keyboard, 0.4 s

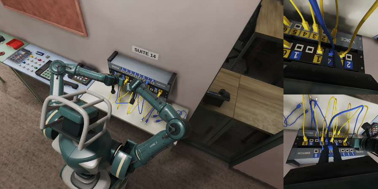R 4 822 633, 3 85 53, -100 0 5, 14. L -112 951 826, 32 69 65, -90 0 44, 14. Base. Camera 1929, 3 81 59, 100 -4 0

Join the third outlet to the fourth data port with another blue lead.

R> x14 L> d3 f3 w7 x14
